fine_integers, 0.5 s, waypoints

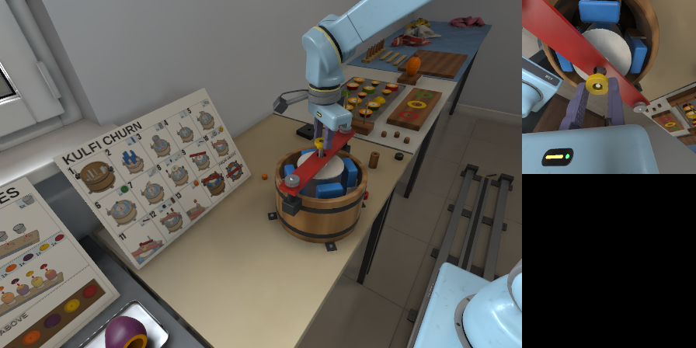R 500 -112 228, 1 2 -100, 86 -50 0, 30. Base. Camera 243 393 564, 52 -59 -62, -78 -62 -6
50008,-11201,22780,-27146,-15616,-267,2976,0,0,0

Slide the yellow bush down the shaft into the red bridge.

49986,-11234,21706,-27142,-15625,-259,15,9,-61,-1
